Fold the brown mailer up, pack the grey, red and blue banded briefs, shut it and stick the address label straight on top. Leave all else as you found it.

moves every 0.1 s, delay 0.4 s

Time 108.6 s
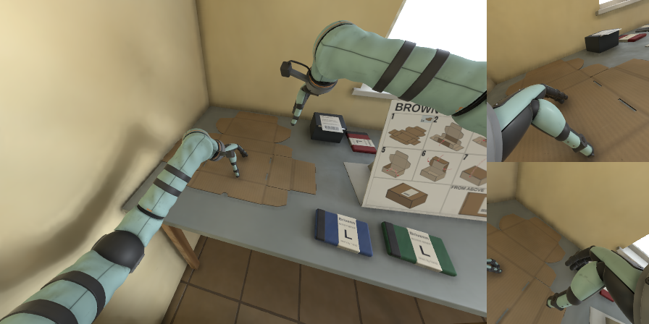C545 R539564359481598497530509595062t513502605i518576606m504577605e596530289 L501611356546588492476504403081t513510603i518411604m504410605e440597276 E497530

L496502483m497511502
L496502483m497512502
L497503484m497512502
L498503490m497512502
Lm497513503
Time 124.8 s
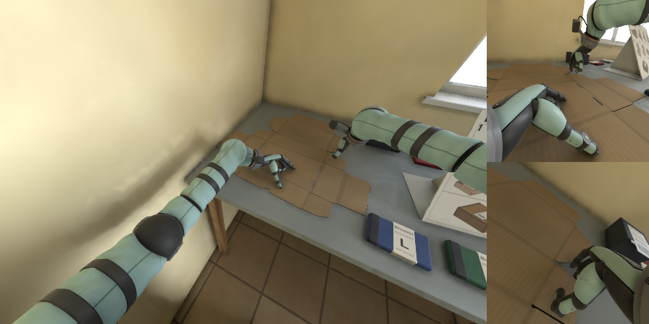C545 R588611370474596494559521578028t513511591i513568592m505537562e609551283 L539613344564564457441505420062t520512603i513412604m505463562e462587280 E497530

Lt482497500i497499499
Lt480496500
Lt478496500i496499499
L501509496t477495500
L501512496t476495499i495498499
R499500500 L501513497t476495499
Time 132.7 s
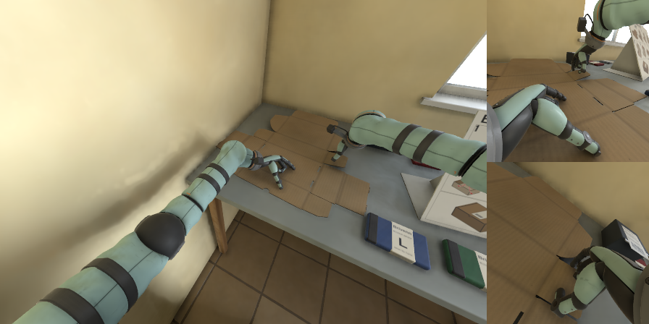C545 R587609368478598500560513579029t513511591i513569592m505537562e612550282 L539614345565563457441506419063t521513603i513411604m505463562e463587281 E497530

R495491493503500497500i500502500
R493492492503500497500 Li494516503
R493492491503500498500
R494494492502500498500
R496497496
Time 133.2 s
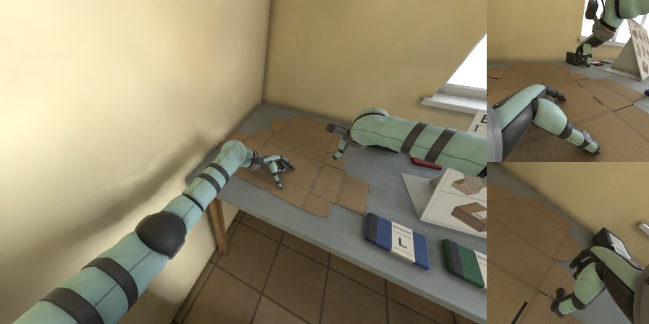C545 R585603364484598507561504579028t513511591i513566591m505537562e615547279 L540614345565563457441506419063t521512603i513411604m505463562e463586282 E497530

hold
hold
R507500511496500503500
R515502522492500507500 Lt474482501
R517514526489500509500
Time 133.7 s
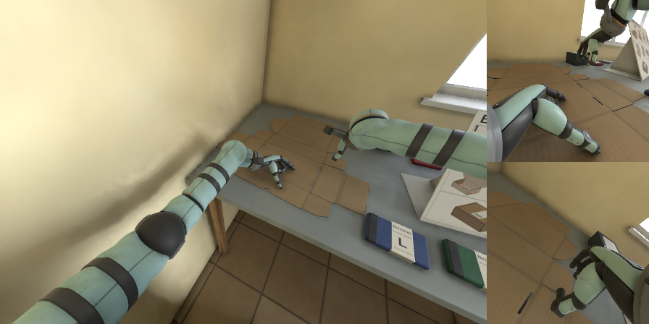C545 R582600360487599511561499579028t513511591i513567591m505537562e617545277 L540614345565563457441506420062t521512603i513411604m505463562e463586282 E497530

R516525525488500509500
R510519516493500506500 Lt473482500
R503507506 Lt472482500
Li494515502
R500501500 Lt471481500
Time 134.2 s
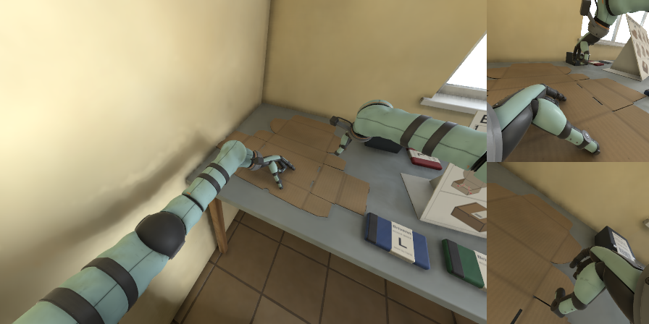C545 R587604369477597498560516578028t513511591i513567591m505537562e613547282 L540614345565563457441506420062t521512603i513411604m505463562e463586282 E497530

R500503501 Lt471481499
R499510501 Lt470481499i495515502
R499517500
R499517500 Lt471481499
R499514500
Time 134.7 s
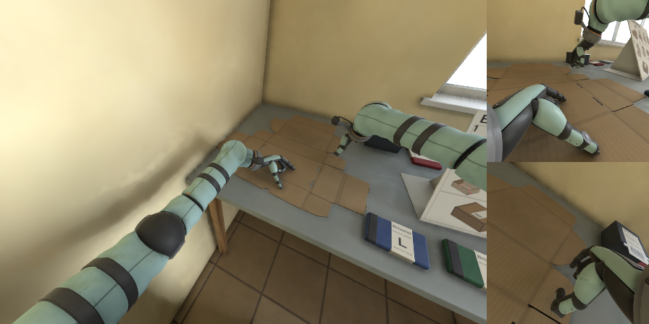C545 R589607371474596494559521578028t513511591i513567591m505537562e609551285 L540614345565563457441506419062t520512603i512412604m505463562e463586282 E497530

R500509500
R499503500 Lt469480498
R498501499
R497501497
R497501496
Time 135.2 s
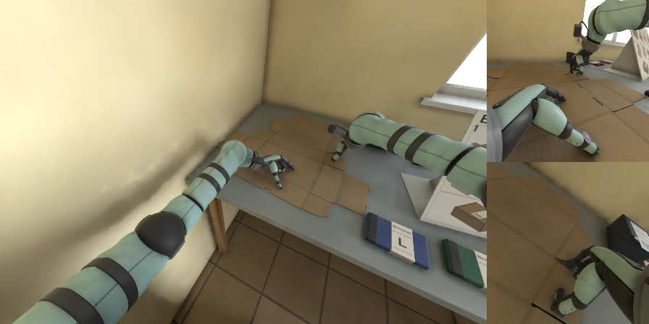C545 R589615371474596494559521578028t513511591i513567591m505537562e609554285 L540614345565563457441506419062t520512603i512412604m505463562e463587282 E497530

R497501497 Li496515503
Re500496501 Lt470480499
hold
R499501500 L499515498t471481499i496515502
Lt472481499
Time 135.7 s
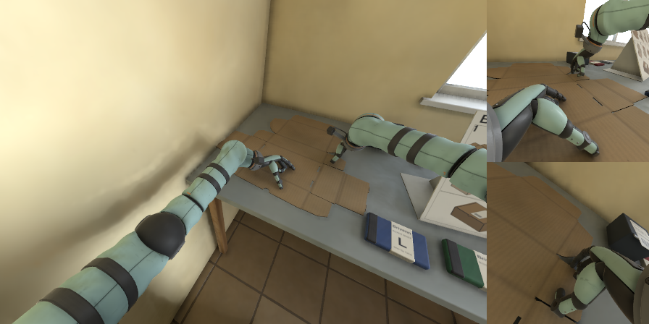C545 R588615369474596495560520578029t513511591i513569591m505537562e610554284 L540614345565563457442505419062t520512603i512412604m505463562e463587282 E497530

R499501500i500497500 Lt472481500
R499496499501500499500i500496500
R498490498502500498500 Lt473481500
R497486498503500497500i500495500
R497485497504500497500i500493499
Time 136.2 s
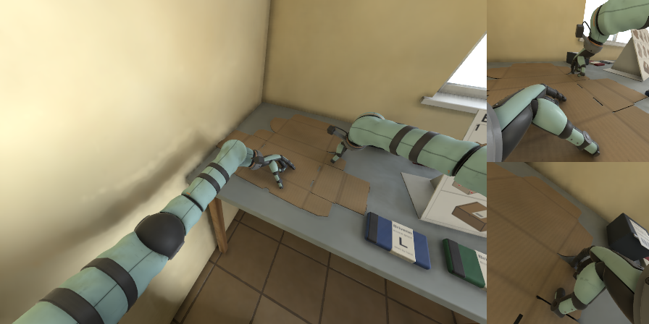C545 R587614369474596495559520578029t513511591i513570591m505537562e610552284 L540613345565563458442506419063t520512603i513412604m505463562e463587282 E497530

R496486496504500497500
R495487495504500497500
R496488494504500496500i500501500 Lt472481500
R495490493504500497500
R494491493503500497500
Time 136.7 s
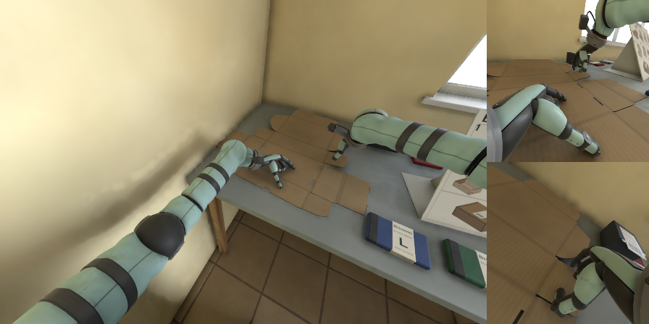C545 R586608367478598500560513579028t513511591i513567592m505537562e612549282 L540613345565563458441506419062t521512603i513412604m505463562e463587281 E497530

R493491492503500497500i500501500
R493492491503500498500i500501500
R493494492502500498500
R496497496
R499499499
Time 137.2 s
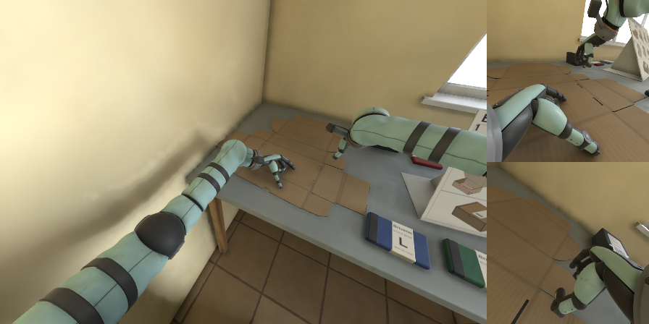C545 R584602363485598509561502579028t513511591i513567591m505537562e616545278 L540613345565563457441506419062t521512603i513412604m505463562e463587282 E497530

hold
hold
hold
hold
hold
R506500512496500503500 Lt471481499
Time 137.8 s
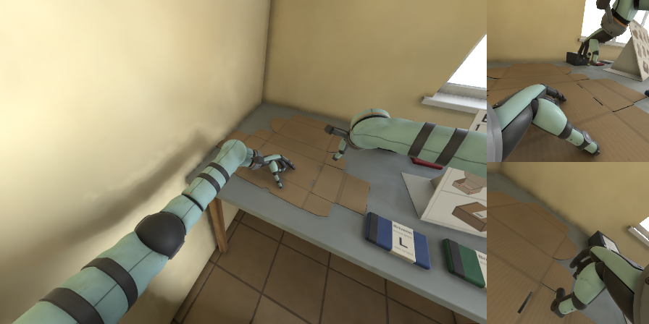C545 R582600360487598511561499579028t513511591i513567591m505537562e617543277 L540613345565563457441506419062t521512603i513412604m505463562e463587282 E497530

R513501523492500506500
R517514527489500508500
R517527526488500509500
R510528516493500506500
R503523505 Lt472482500
R501519500
R499516500 Lt473482500
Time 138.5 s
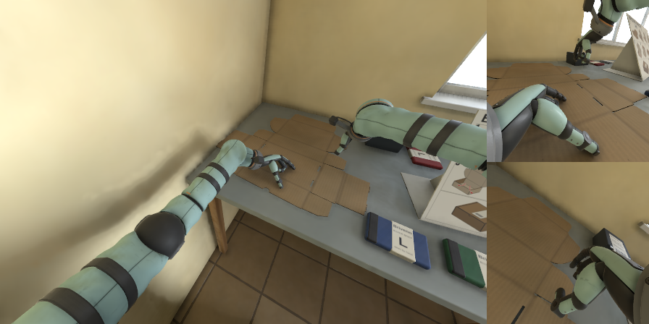C545 R586602367479598500560513579028t513511591i513567591m505537562e613546282 L540613345565563457441505419062t520512603i513412604m505463562e463587282 E497530

R499509500500500500500 Lt474482500
Lt473482500
hold
hold
hold
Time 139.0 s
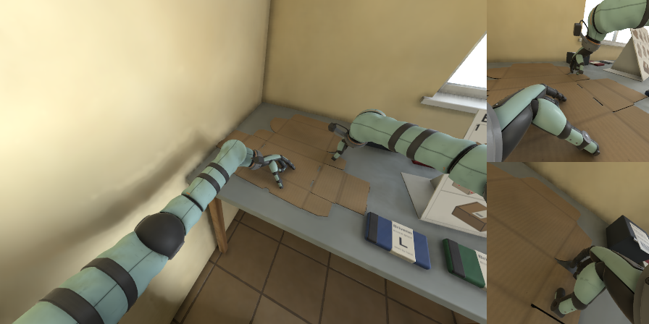C545 R588614371474596494559521578028t513511591i513567591m505537562e609553285 L540613345565563458441506419062t520512603i513412604m505463562e463587282 E497530

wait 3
R498501498
R497501496
R497500496 Lt472482499
R497500496
R498501498i499500500 Lt470481499
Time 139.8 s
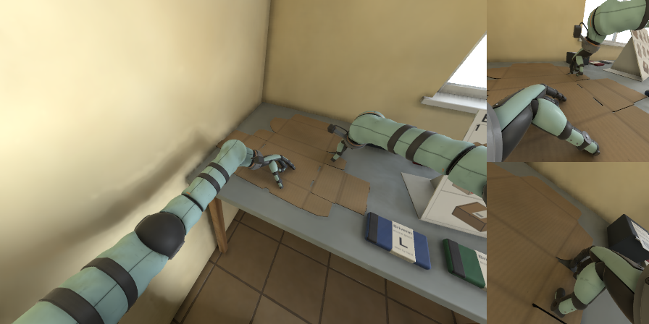C545 R588614370474596494559521578028t513511591i513567591m505537562e609553285 L540613345565563457441506419062t520512603i513412604m505463562e463587282 E497530

hold
Ri500497500
Lt471481499
Ri500496501
Ri500495501 Lt472481499
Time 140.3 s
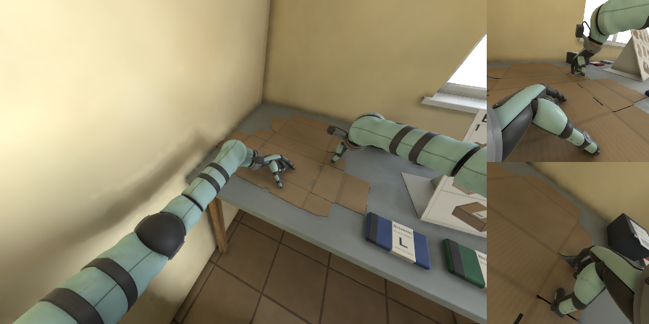C545 R587614368474596494559520578029t513511591i513570592m505537562e610552284 L540613345565563457441506419062t520512603i513412604m505463562e463587282 E497530

Ri500495500 Lt472482500
Ri500494500
R499501500 Lt473482500
R499499499
Ri500494499 Lt474482500
R499500500
Ri501492499
Ri501492499 Lt471481500
Ri501492498
Lt472481500
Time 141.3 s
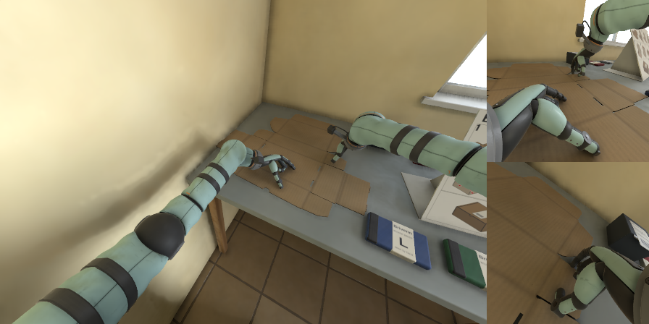C545 R587614368474596494559521578029t513511591i513570592m505537562e610552283 L540613345565563457441506419062t521512603i513413604m505463562e463587281 E497530

R498499500500501500500i501491498
R498498499501501500500 Lt473482500
R498498499
Lt472481500
Ri501491498
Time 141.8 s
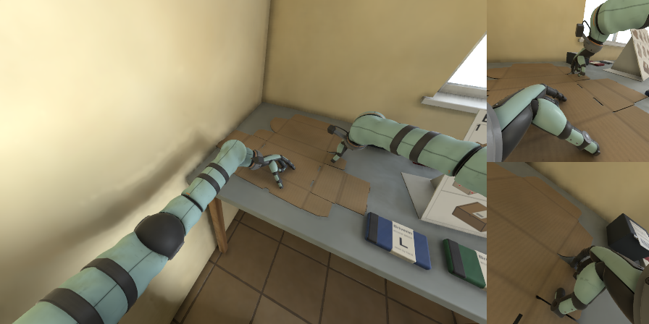C545 R587614368474596494559521578029t513511591i513569592m505537562e610552283 L540613345565563458441506419062t521512603i513413604m505463562e462587281 E497530

Ri501490497 Lt473481500
hold
Lt470480499
R498499499500500499500
R498497499i501490498 Li495514502
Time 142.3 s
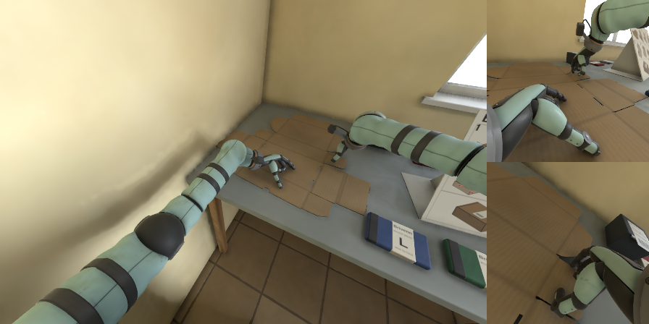C545 R587613368474596495560520577029t513511591i513569592m505537562e611552283 L540613345565563458441506419062t521512603i513413604m505463562e462587281 E497530

R497497499501500499500 Lt471480499
R497498500
Ri501489497 Lt472480500
hold
Ri501489497
